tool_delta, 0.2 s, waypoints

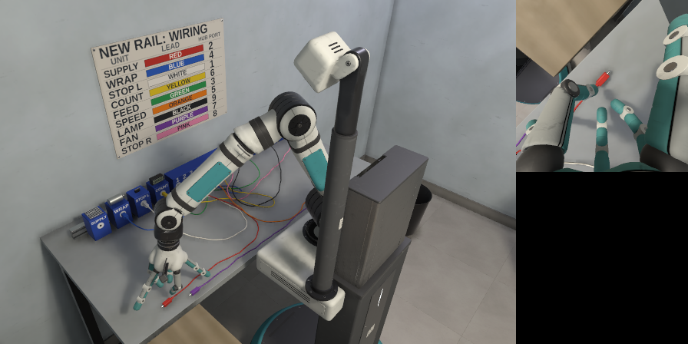R -256 916 739, -10 99 -11, -65 2 76, 30, tips 0 -23 147, 113 -37 129, 14 19 147, -14 19 147, -111 -36 131. Base. Camera 969, 0 57 82, 100 -1 0

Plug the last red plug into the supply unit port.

R501499503500500500498t500501500i499500501m499498500r501498500l499500499 B500500500
